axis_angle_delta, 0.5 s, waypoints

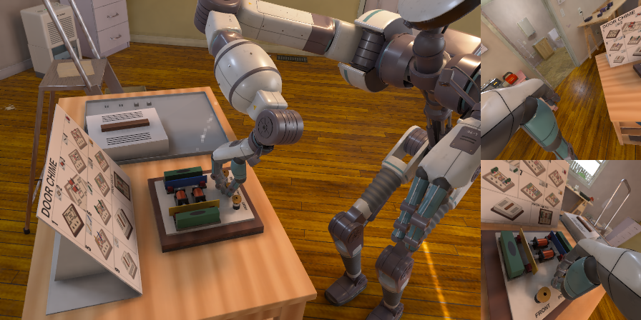R 651 -180 58, -2 -1 -100, 28 -96 1, 0, tips 33 51 151, 33 67 153, 10 73 155. L 619 291 294, 0 0 -100, -100 -9 0, 119, tips 22 14 152, 30 -130 154, 6 -130 154. Base. Camera 1180 470 732, -54 -62 -57, -78 63 5

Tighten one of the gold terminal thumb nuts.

right position: -0.3 0.1 0.6; rotation: -0.18 -0.11 0.98 0.3; gripper: 3.1; thumb: -1.4 -1.9 0.2; index: 0.1 1.5 0.2; middle: -0.1 0.9 -0.1
left position: -0.2 0.0 0.1; rotation: -0.32 -0.95 -0.03 0.1
base: 0.0 0.0 0.0
